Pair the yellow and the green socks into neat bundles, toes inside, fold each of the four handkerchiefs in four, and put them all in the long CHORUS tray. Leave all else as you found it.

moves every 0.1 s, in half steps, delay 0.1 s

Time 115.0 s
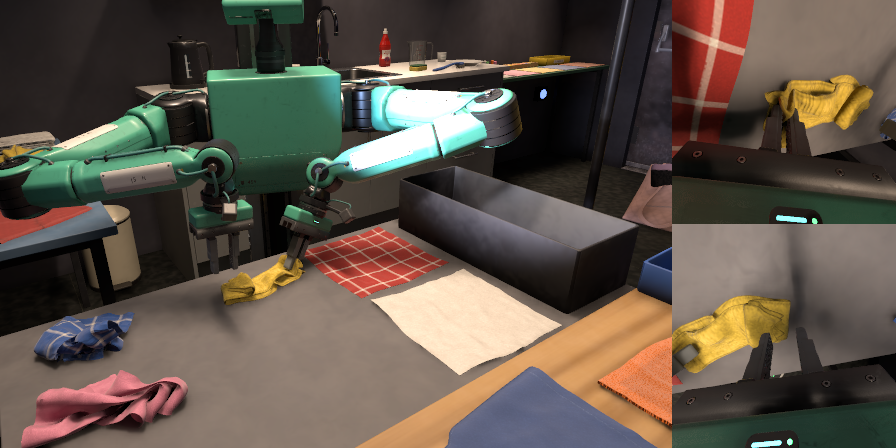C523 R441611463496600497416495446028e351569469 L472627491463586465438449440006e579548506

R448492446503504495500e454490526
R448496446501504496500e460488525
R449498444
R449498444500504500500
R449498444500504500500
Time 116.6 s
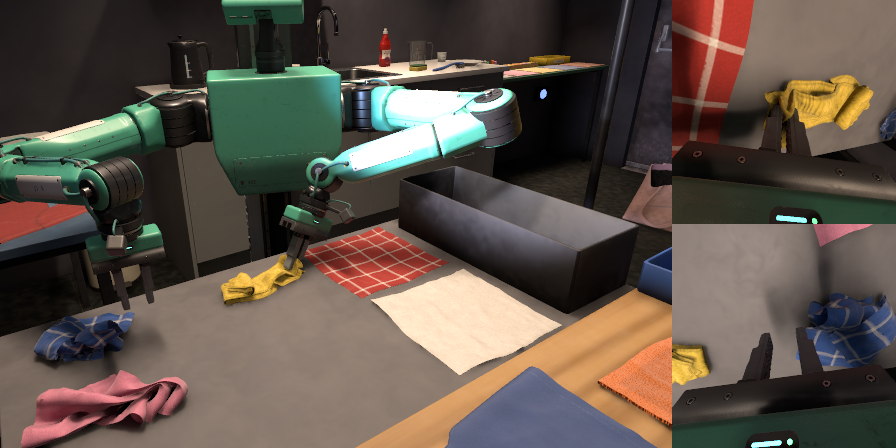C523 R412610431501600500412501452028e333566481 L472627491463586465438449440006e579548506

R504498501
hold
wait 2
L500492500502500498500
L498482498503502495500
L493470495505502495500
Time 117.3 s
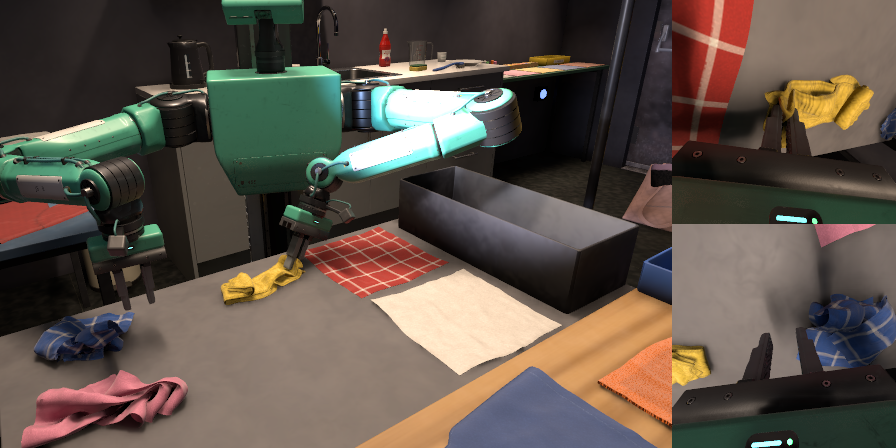C523 R412610431501600500412501452028e334566480 L472626491464587466437451440006e578546506

L491464494507502495500e477450494
L488462490507502493500
L485464486508504490500
L483468485508504490500
L481470483508504490500
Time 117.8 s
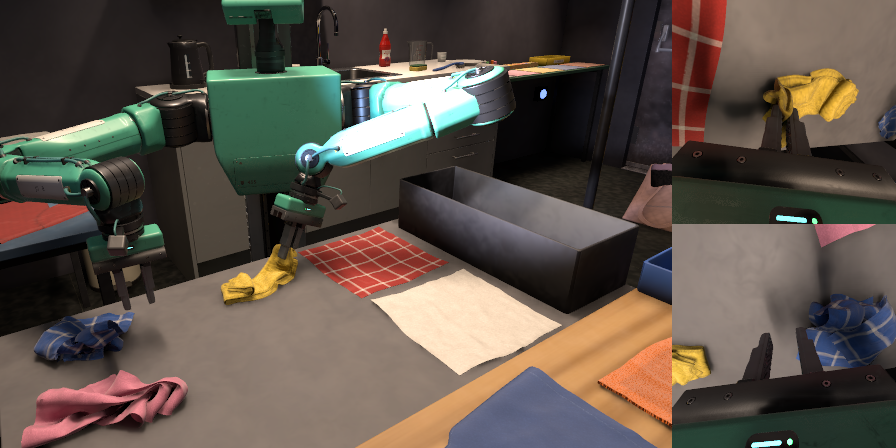C523 R412610431501600500412501452028e334566480 L469619488469591471433458438006e573535504

L479472483508504490500
L478474481508506490500
L476482480508506490500
L476488478508506490500e458486483
L473494476508504490500
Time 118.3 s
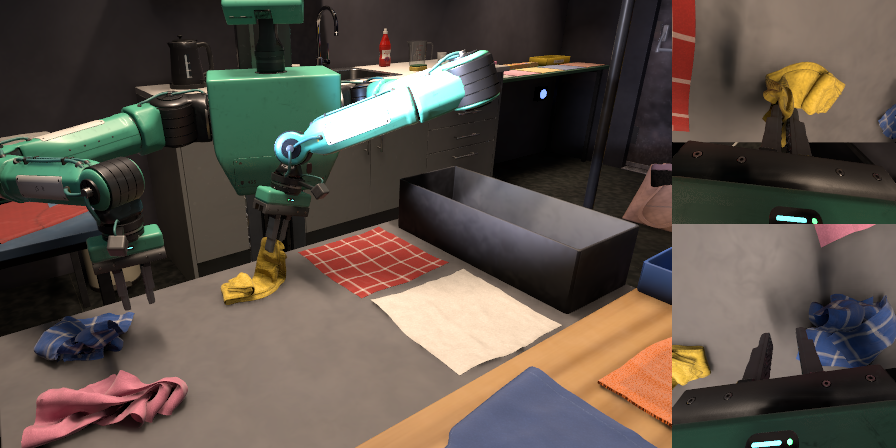C523 R412610431501600500412501452028e334566480 L462612482477595481427470439006e561528500

L473498474508504488500
L473502476510506488500
L471500477510506488500
L471500477508506488500
R501496504 L472502479508506488500
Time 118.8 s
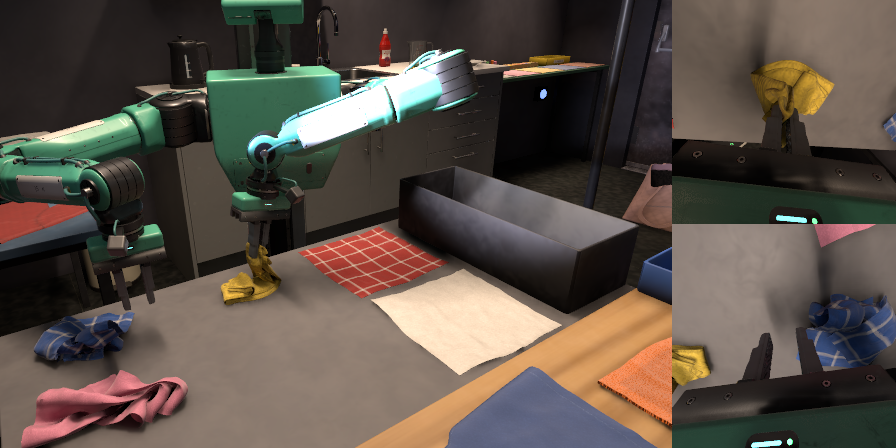C523 R412610431501600500412501452028e334566480 L456612476486598489422482440006e551528496

L472506479508504490500
L472510481508504490500
L472516481506504491500
L475520482505504491500e447516485
L477522484506504491500e447516487
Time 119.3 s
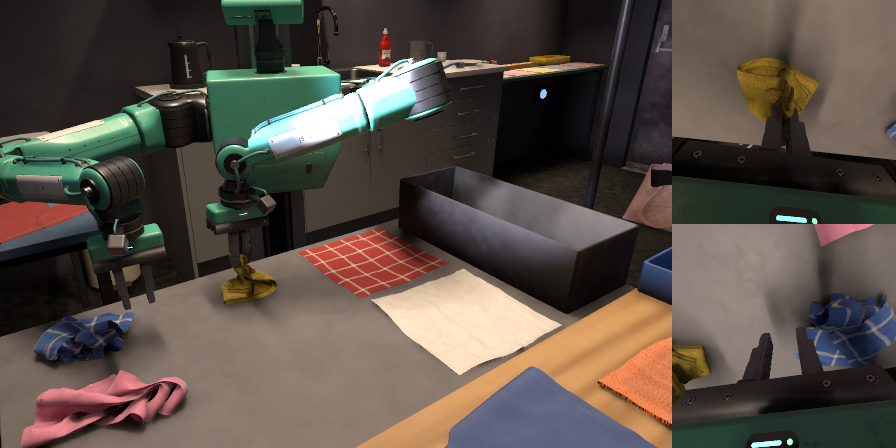C523 R412610431501600500412501452028e334566480 L448615470495600497418494442006e537531491

L479524485508502488500
L482526489506502489500
L486524492505500491500
L493518495505500493500
L496514499505500495500
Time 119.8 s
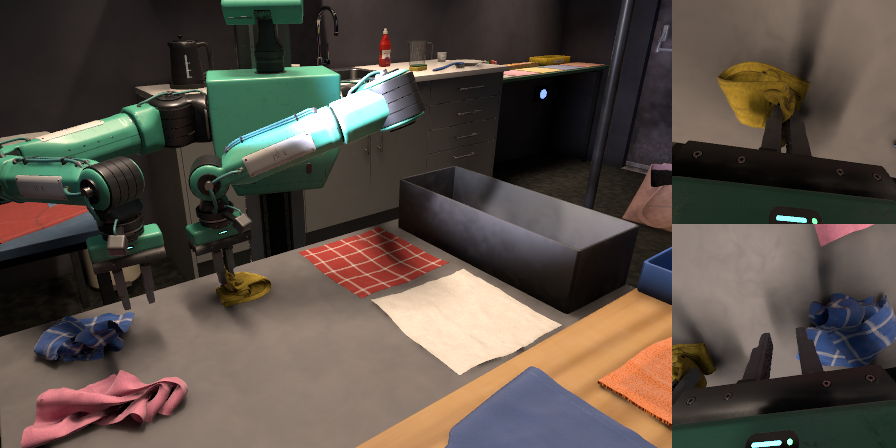C523 R412610431501600500412501452028e334566480 L443621466505600503417506444006e525536488

hold
hold
hold
hold
hold
L502498502500500500522
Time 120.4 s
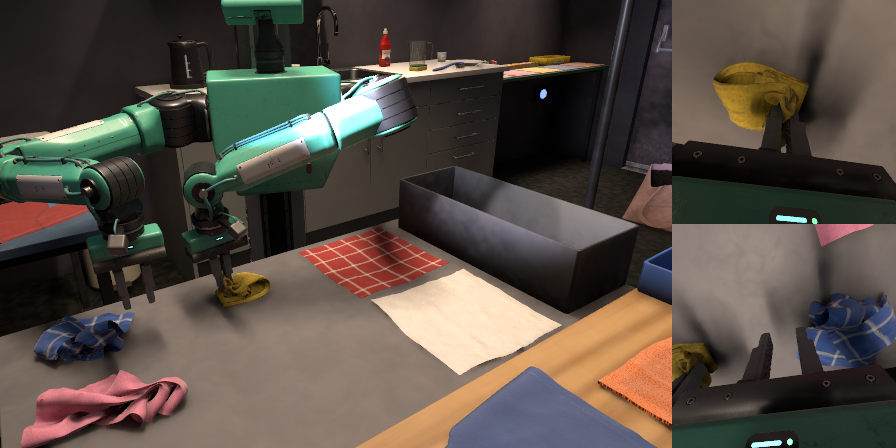C523 R412610431501600500412501452028e334566480 L442623466507600505417509444006e523538488

hold
hold
hold
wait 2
L500488502496502503500
L498478500495506505500
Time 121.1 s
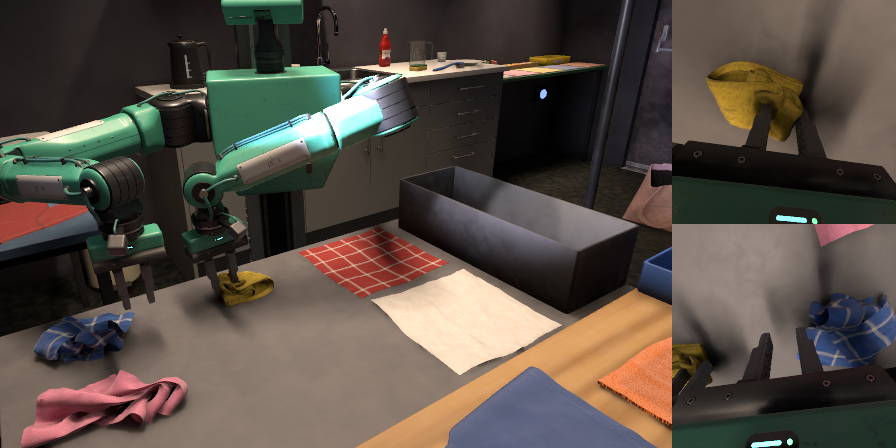C523 R412610431501600500412501452028e334566480 L442623466507600505417509444028e523538488

L498468500493508507500
L498468500493508507500
L498472502495506507500
L498480502497506505500
L502488500
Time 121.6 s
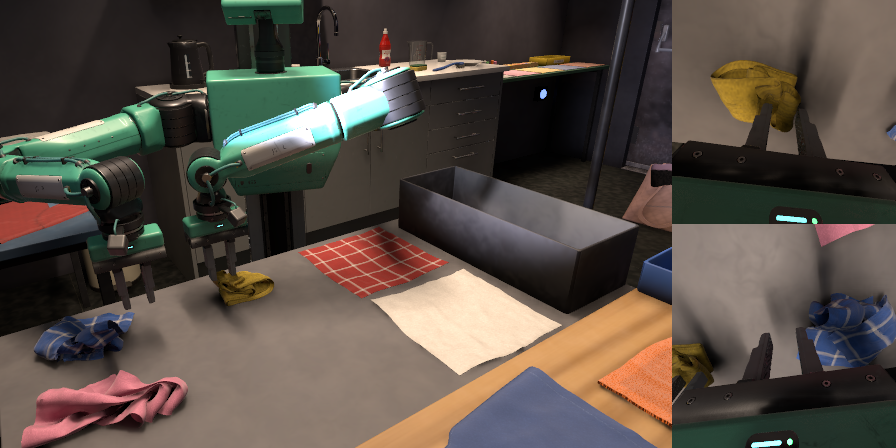C523 R412610431501600500412501452028e334566480 L441616466501600500414501449028e527534489

L502494502
hold
hold
L500498502
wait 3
L503496504500508502540
L505492503500516502540
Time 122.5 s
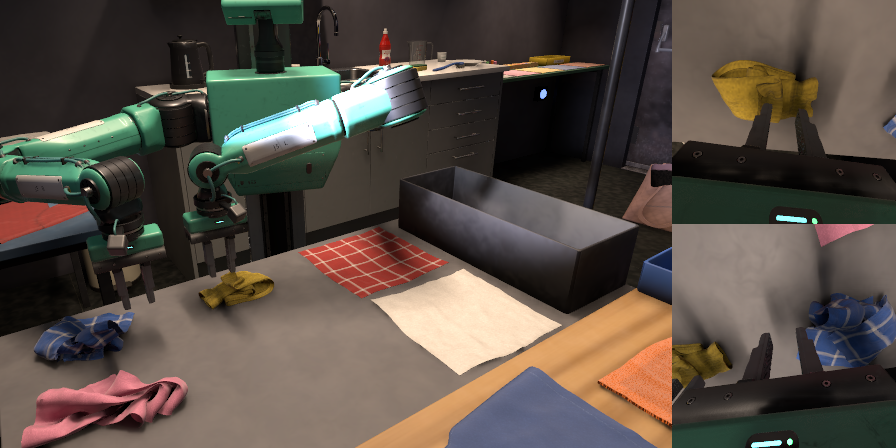C523 R412610431501600500412501452028e334566480 L441616465501600500413501451028e527534489

L507490505498526500540e506498501
L507488505498532500540e506498501
L507488505500536500536e508500501
L507490505500536500500e508502501
L507492507500536500500
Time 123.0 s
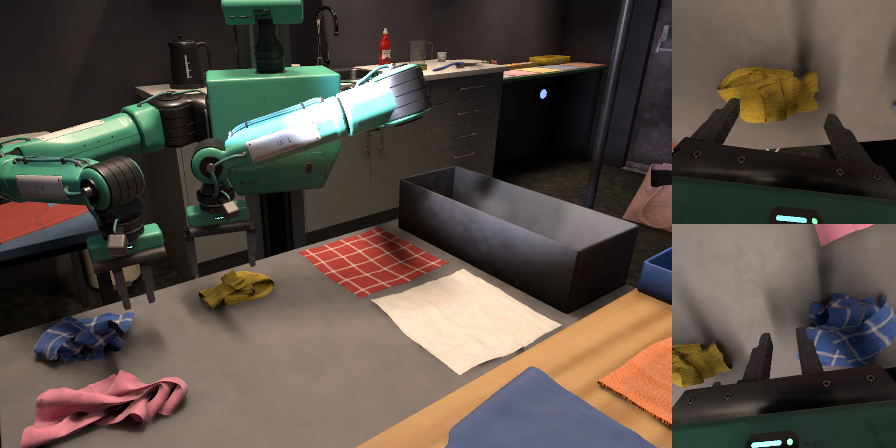C523 R412610431501600500412501452028e334566480 L443613466500600500403500475105e530533489

L507492507500534500500
L509492505500534500500
L507494505500536500500
L507496505500536500500
L507496505500534500500
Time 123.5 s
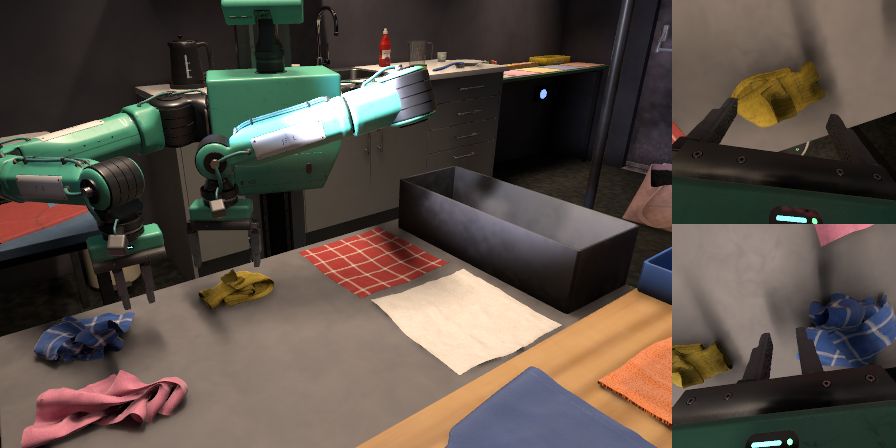C523 R412610431501600500412501452028e334566480 L444612467500600500400500504105e532534489

L507498505500534500500
L505498505500536500500e504506499
L505500505500536500500
L505500505500536500500
L507500505500534500500
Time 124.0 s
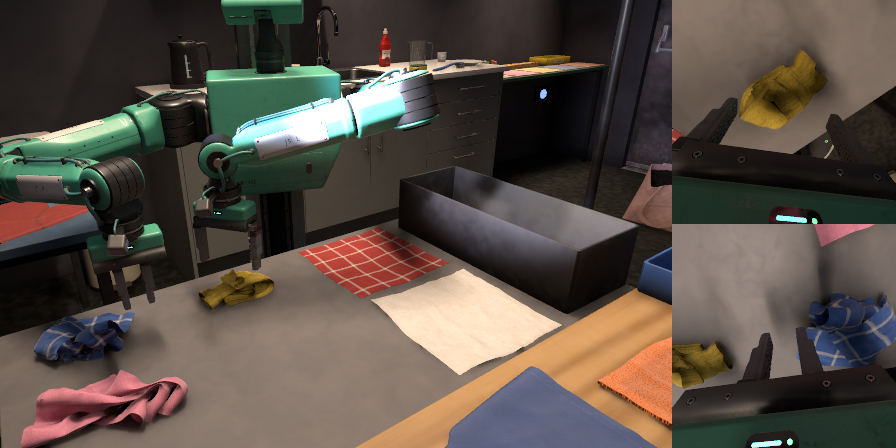C523 R412610431501600500412501452028e334566480 L445612468500600500406500535105e534535489

L507500505498534500500
L505502505498536500500e502504500
L505504505500536500500
L505502503500536500500
L505504503500534500500
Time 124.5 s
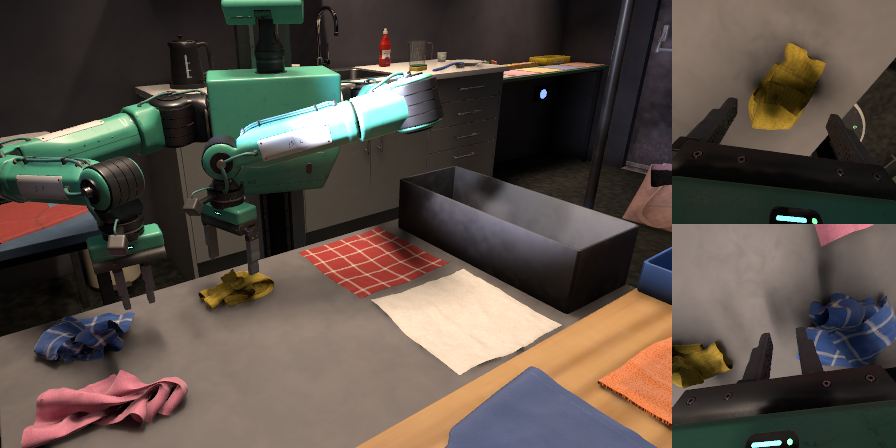C523 R412610431501600500412501452028e334566480 L447613468500600500422500563105e535537489

L505504503500530500500
L505504503500528500500
L503502504498522500500
L503502504498514500500
L503500504500506500500
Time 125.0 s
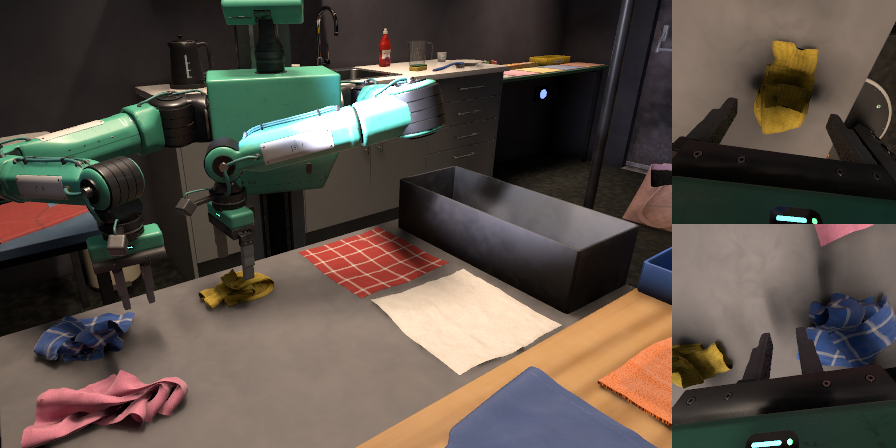C523 R412610431501600500412501452028e334566480 L447614469499600500442500581105e537539489

hold
hold
L500510502
L500522502e493510497
L502536500e495514497
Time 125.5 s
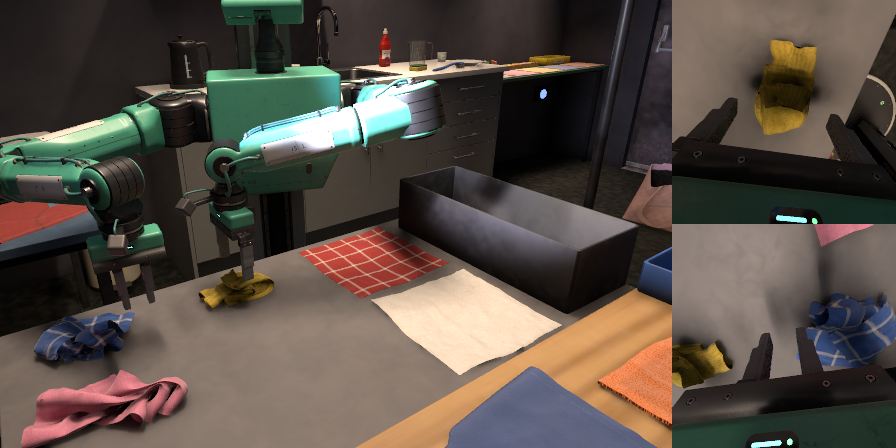C523 R412610431501600500412501452028e334566480 L448616469500600500444500583105e536541489

L502542500
L502542500
L502538500500502500500
L502528500
L502520502
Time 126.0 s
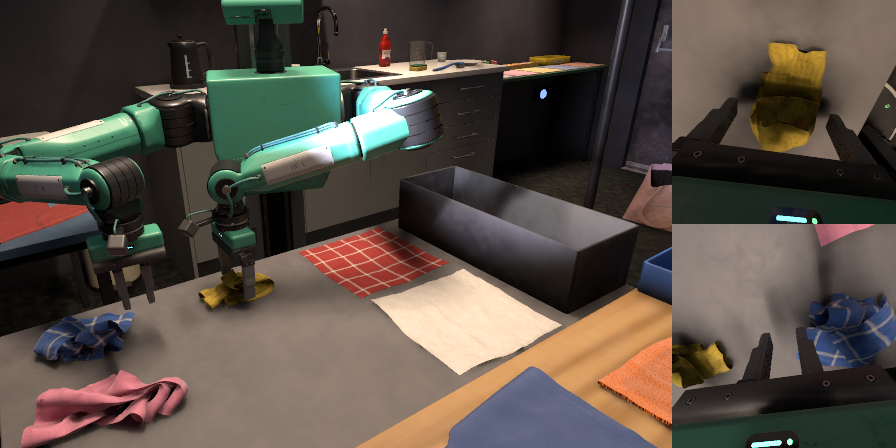C523 R412610431501600500412501452028e334566480 L448626468500600500445500583105e535546488

hold
hold
L500498502
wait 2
L500502502
L500504502
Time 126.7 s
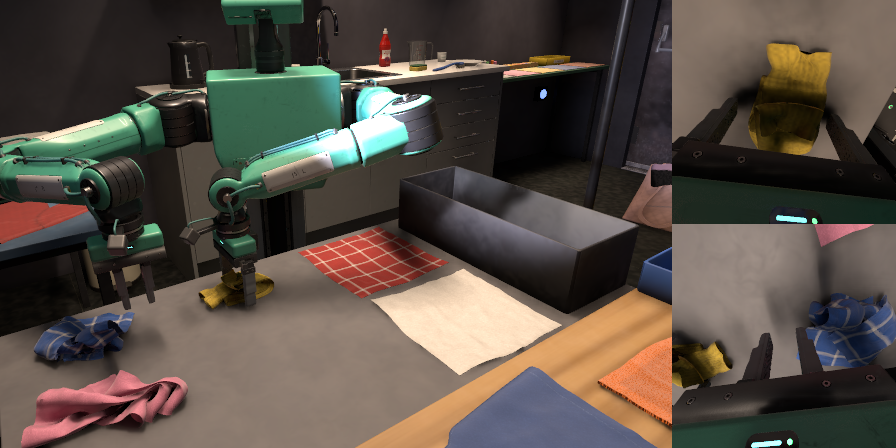C523 R412610431501600500412501452028e334566480 L448628468500600500445500583105e535547488

L500506502
L500504502
L502504502
hold
hold
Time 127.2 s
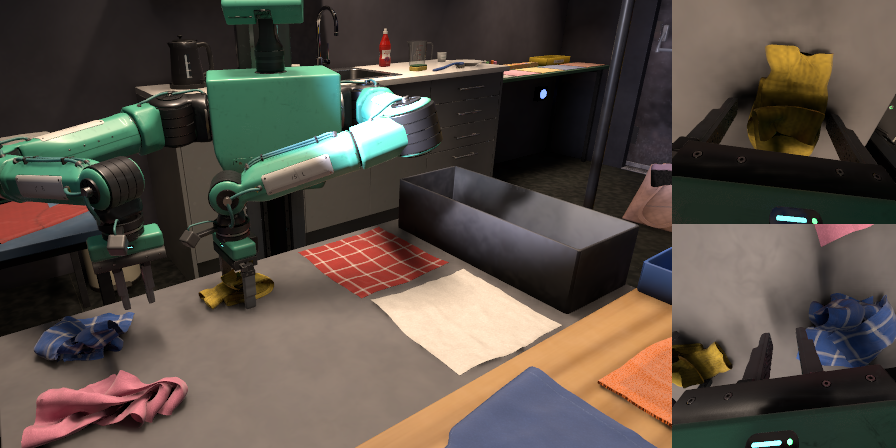C523 R412610431501600500412501452028e334566480 L448630468500600500445500583105e535548488

L501500504
hold
hold
L500500502500500500495
hold
L500500502500498500495
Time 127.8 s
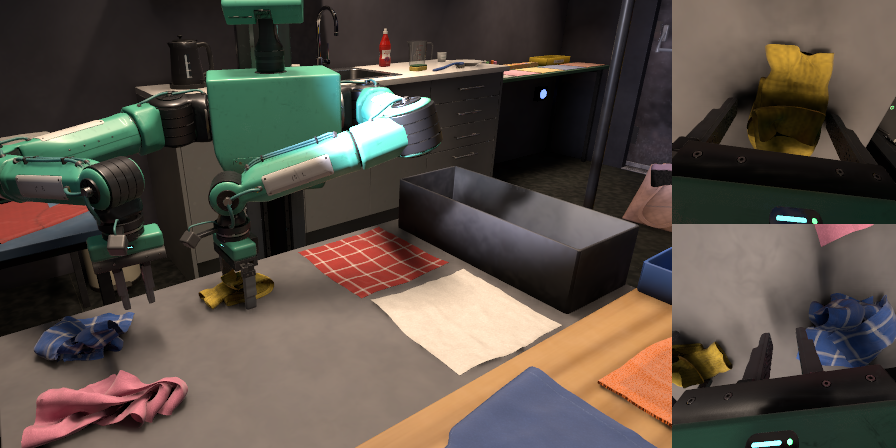C523 R412610431501600500412501452028e334566480 L448630468500600500445500583101e535548488

L502500502500498500495
L502500502500500500500
L502500502500500500495
hold
L500500502500500500495
